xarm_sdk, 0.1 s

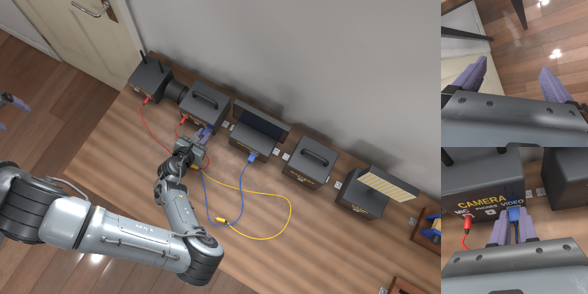R 432 -400 937, 82 -13 -55, -16 -99 0, 20. L 253 206 983, 4 -33 -94, -79 57 -23, 94. Base. Camera 90 -600 2110, 26 11 -96, 36 -93 -1
right.set_servo_cartesian([432.3, -399.8, 936.8, 179.9, -56.3, -9.1])
right.set_gripper_position(179)
left.set_servo_cartesian([253.1, 206.3, 983.1, -166.3, -13.5, -129.1])
left.set_gripper_position(850)
base.move(0.0, 0.0, 0.0)

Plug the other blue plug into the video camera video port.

right.set_servo_cartesian([429.9, -399.7, 936.9, 179.8, -56.3, -9.1])
right.set_gripper_position(315)
left.set_servo_cartesian([252.6, 206.2, 982.9, -166.3, -13.5, -129.1])
base.move(-0.1, 0.0, 0.0)
